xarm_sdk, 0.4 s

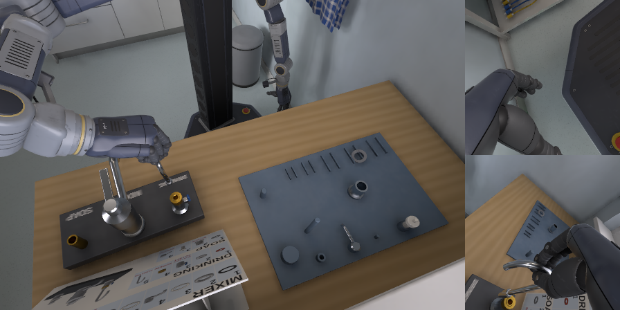R 433 -445 1067, 5 17 -98, 24 95 17, 0, tips 15 41 123, 24 50 125, 6 51 125, -10 42 59, -21 41 53. L 82 239 436, -49 0 -87, -87 0 49, 96, tips 15 12 123, 21 -106 124, 4 -106 125, -13 -107 122, -28 -104 102. Base. Camera 733 -467 1505, -42 28 -86, 57 82 0
right.set_servo_cartesian([433.4, -445.2, 1067.0, 169.9, 0.6, 165.8])
right.set_gripper_position(0)
right.move_thumb(15.3, 41.4, 123.4)
right.move_index(24.0, 50.3, 124.9)
right.move_middle(6.1, 50.7, 124.7)
right.move_ring(-9.6, 41.6, 58.6)
right.move_little(-21.3, 40.7, 52.8)
left.set_servo_cartesian([82.1, 239.3, 435.6, 150.8, 0.1, -90.0])
left.set_gripper_position(850)
left.move_thumb(15.0, 12.0, 123.1)
left.move_index(21.1, -105.7, 124.2)
left.move_middle(4.0, -106.2, 125.3)
left.move_ring(-12.6, -106.9, 121.5)
left.move_little(-28.2, -104.4, 102.2)
base.move(0.0, 0.0, 0.0)

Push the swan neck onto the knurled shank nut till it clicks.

right.set_servo_cartesian([453.3, -448.8, 1061.9, 169.9, 0.6, 165.8])
right.move_thumb(16.0, 43.5, 122.7)
right.move_index(23.5, 48.5, 124.2)
right.move_middle(5.9, 50.3, 124.9)
right.move_ring(-9.7, 41.6, 58.7)
right.move_little(-21.0, 40.7, 52.7)
left.set_servo_cartesian([82.1, 239.2, 435.6, 150.8, 0.0, -90.0])
base.move(-0.1, -0.1, 0.0)
